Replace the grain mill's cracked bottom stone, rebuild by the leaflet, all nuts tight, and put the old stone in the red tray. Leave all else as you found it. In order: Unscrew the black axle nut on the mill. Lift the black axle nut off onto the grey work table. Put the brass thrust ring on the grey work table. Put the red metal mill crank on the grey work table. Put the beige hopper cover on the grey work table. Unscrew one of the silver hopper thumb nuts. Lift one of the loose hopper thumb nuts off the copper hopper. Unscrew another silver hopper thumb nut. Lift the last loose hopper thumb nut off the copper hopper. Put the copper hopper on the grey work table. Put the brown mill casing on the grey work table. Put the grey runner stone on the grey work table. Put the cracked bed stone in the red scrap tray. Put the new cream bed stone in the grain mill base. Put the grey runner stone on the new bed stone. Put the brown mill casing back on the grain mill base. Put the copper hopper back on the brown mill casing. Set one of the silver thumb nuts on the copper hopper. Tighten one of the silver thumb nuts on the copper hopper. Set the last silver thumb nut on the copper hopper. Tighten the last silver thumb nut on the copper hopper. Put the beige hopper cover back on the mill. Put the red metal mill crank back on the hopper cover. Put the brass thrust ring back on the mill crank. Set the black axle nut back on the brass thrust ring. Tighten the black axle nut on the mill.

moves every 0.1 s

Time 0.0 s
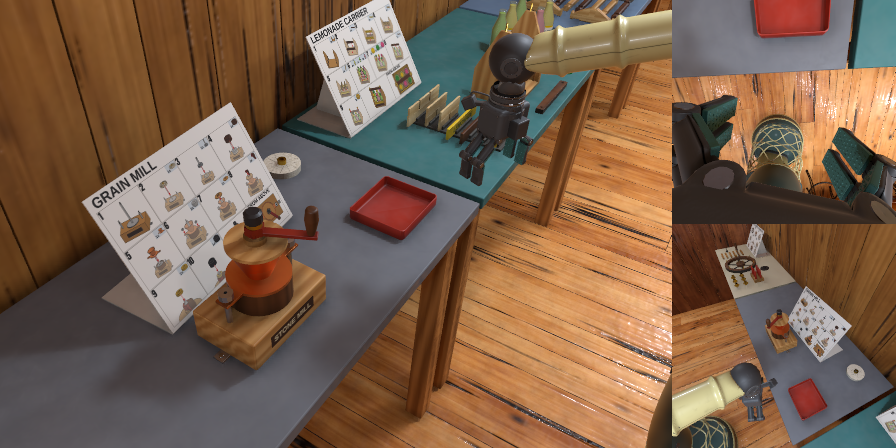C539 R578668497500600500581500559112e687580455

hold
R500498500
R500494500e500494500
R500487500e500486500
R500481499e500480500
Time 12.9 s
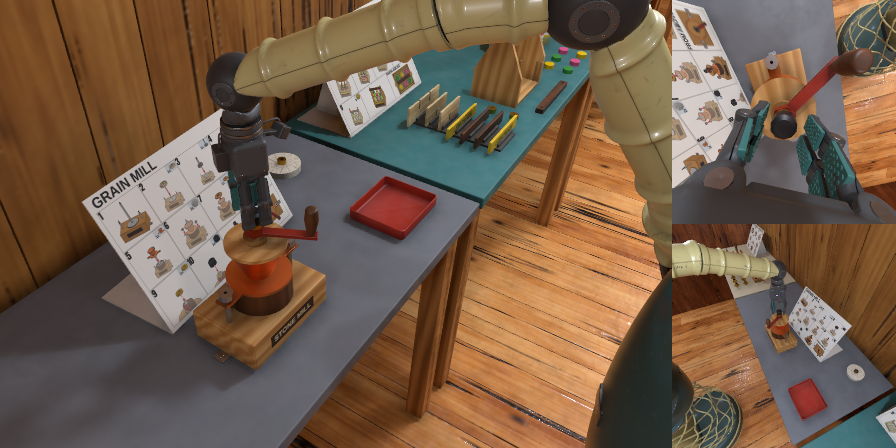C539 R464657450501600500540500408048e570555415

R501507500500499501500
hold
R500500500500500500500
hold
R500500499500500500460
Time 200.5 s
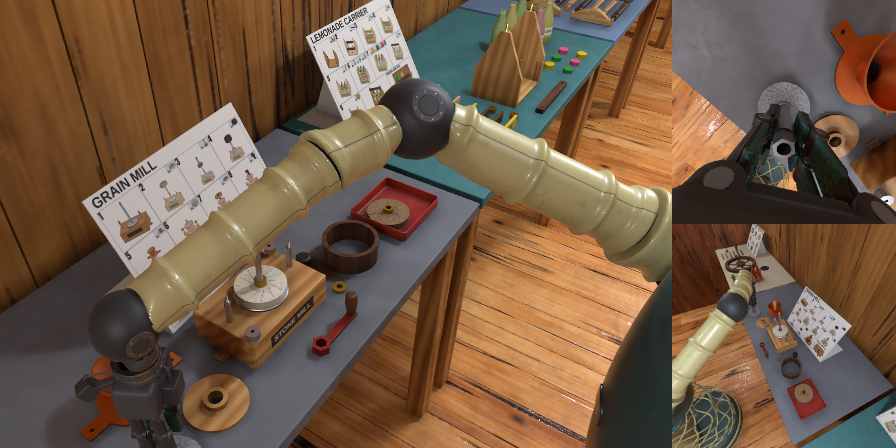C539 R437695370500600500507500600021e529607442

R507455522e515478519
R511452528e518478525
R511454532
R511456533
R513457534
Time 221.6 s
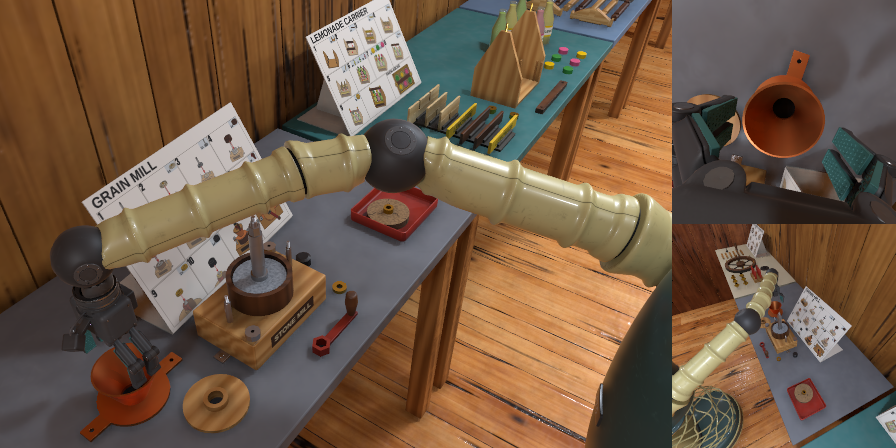C539 R412701404500600500418500557112e523629449

R501526500e497515504
R501519500
R500510501
R500503500
hold
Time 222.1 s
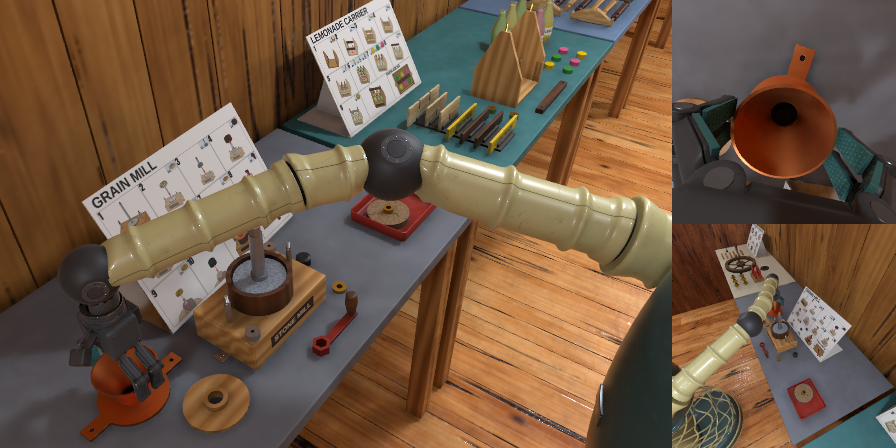C539 R412708404500600500418500557112e522634450

hold
R500500500500500500460
R500499500500500500460
R500499500500500500460
hold
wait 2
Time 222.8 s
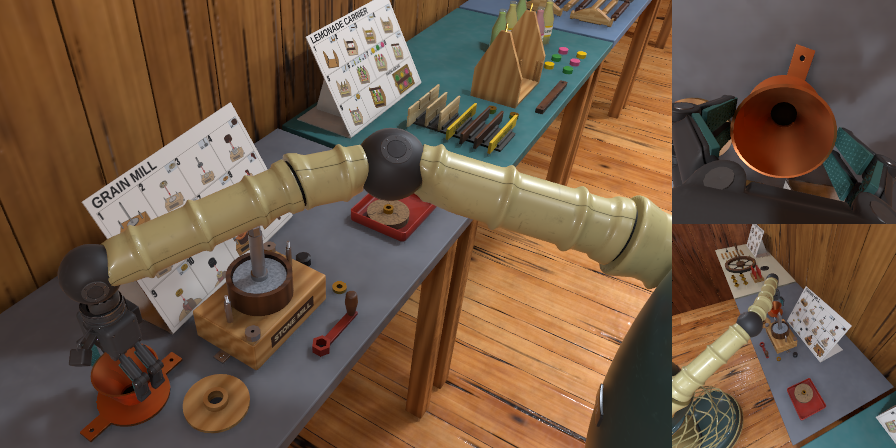C539 R412708404500600500418500557110e522634450

R500500499500500500460
R500500499500500500490
R500500499500500500490
R500500500500500500490
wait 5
R502482501
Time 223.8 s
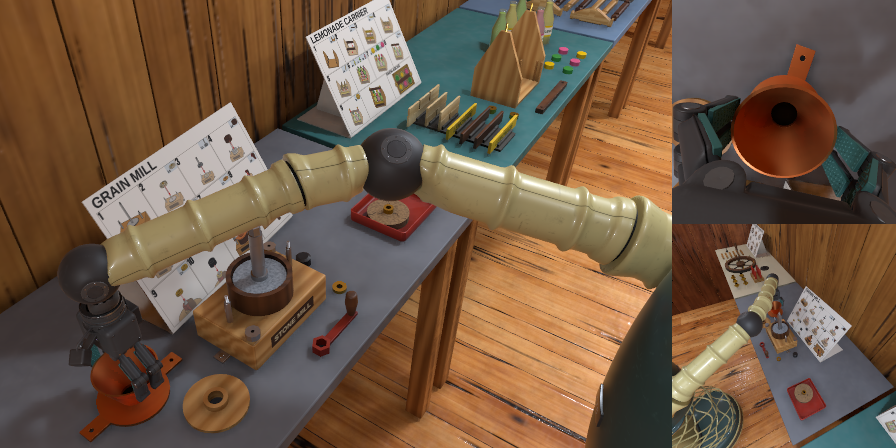C539 R412708404500600500418500557107e522634450

R503463502
R507449506e509474508
R512445509e512471513
R515446514e515469517
R518448516e517470520
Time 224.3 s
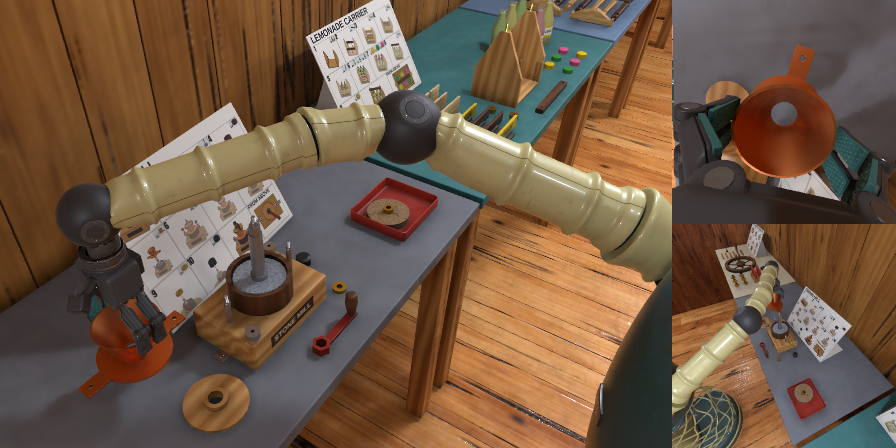C539 R418682409500600500418500557107e528620456

R521451518
R524452520
R526454522
R527456524e525476527
R529458525
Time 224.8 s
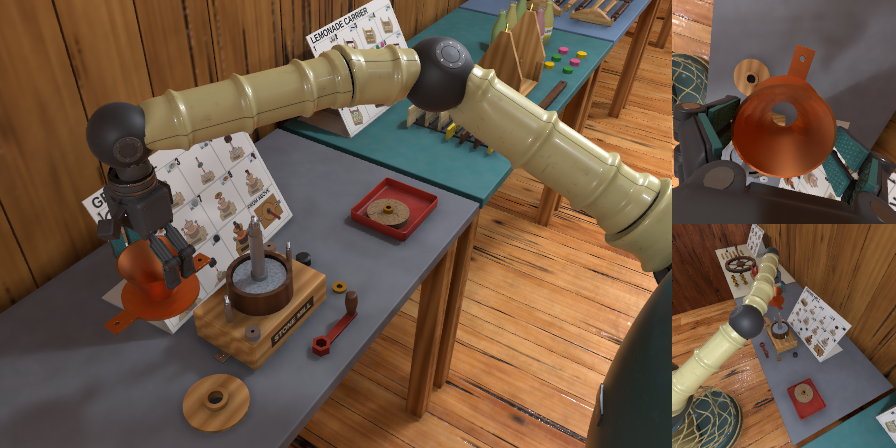C539 R431658421500600500418499557107e540604469

R530460526
R531461527
R533464528500499500500e530482530
R534467530e532485532
R536471532e533487531
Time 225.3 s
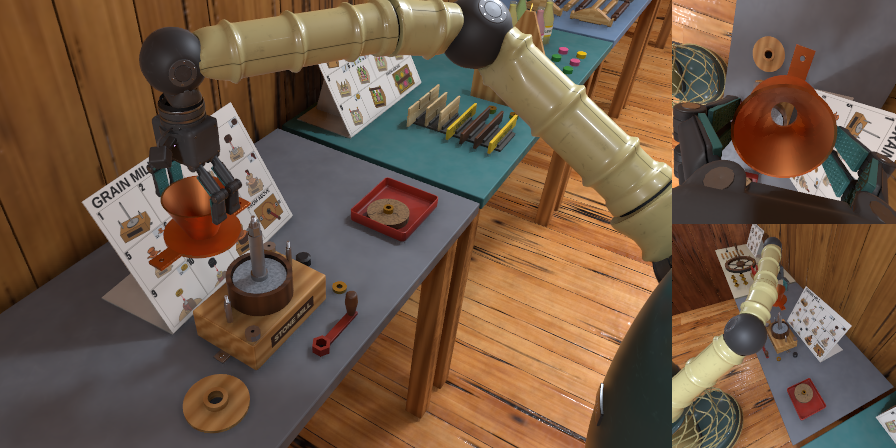C539 R447641434499600500417499556107e556593485

R537477532
R537486531
R530503526
R521519519e518508525
R511532509e507514519
